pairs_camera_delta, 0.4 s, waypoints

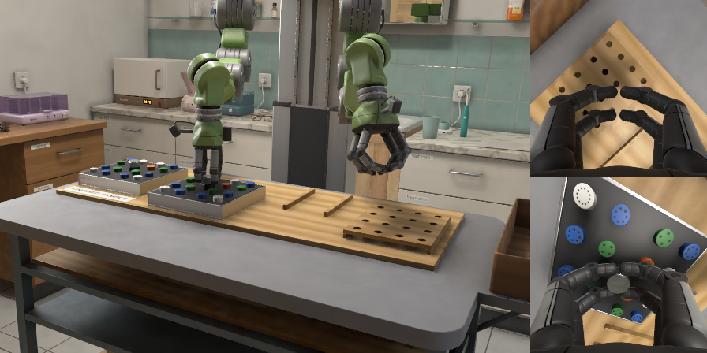R -133 16 1301, -3 97 24, 3 -24 97, 1, tips 19 -9 128, 18 9 129, -18 8 129, -18 -10 130. L 236 -4 1129, 9 99 -13, -95 5 -30, 2, tips 18 9 130, 18 -9 130, -18 -10 131, -18 9 131. Base. Camera 390, 3 -97 -24

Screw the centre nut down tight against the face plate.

R: position x=+1 y=-1 z=-1 rotation rx=-1.4 ry=+49.7 rz=+12.3 grip=-1 thumb thumb_x=+0 thumb_y=+1 thumb_z=-1 index index_x=+0 index_y=-10 index_z=-6 middle middle_x=+0 middle_y=-8 middle_z=-5 ring ring_x=+0 ring_y=+11 ring_z=-6 | L: position x=+0 y=+0 z=+0 rotation rx=+0.0 ry=+0.0 rz=-0.1 thumb thumb_x=+0 thumb_y=+0 thumb_z=+0 index index_x=+0 index_y=+0 index_z=+0 middle middle_x=+0 middle_y=+0 middle_z=+0 ring ring_x=+0 ring_y=+0 ring_z=+0 | base forward=+0 left=+0 turn_left=+0.0
